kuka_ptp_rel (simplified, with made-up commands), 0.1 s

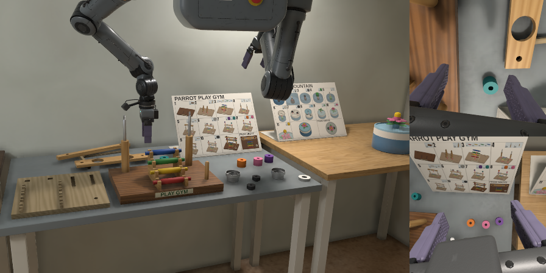R joints -6 -8 6 139 22 -107 -48, 408 -257 435, 47 17 -87, 34 -94 0, 94. L joints 65 36 -116 93 -49 -23 53, 366 211 141, 1 1 -100, 100 -1 1, 82. Torso joints 739. Base. Camera -1261 386 615, 93 -24 -28, -24 -97 3

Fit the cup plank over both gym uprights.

L: PTP_REL {A1 -0.85, A2 0.97, A3 0.12, A4 -3.43, A5 1.91, A6 2.10, A7 -2.34}
